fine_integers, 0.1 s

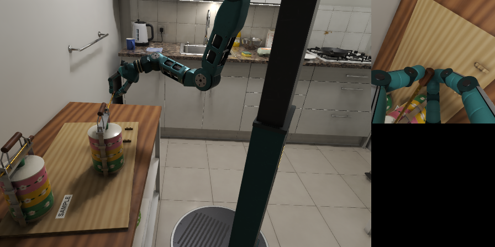R 578 71 213, 43 38 -82, -68 -46 -57, 6, tips 0 -21 151, 6 3 153, -5 3 153. Base. Camera -197 875 652, 40 -79 -48, -88 -47 5
57783,7052,21291,-22732,11695,-3003,617,0,-2147,15111,551,318,15333,-548,316,15326,0,0,0

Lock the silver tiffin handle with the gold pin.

57307,7752,21288,-22765,11547,-3079,1479,0,-829,14543,-1645,-1022,13693,1673,-938,13679,-3,-1,-4
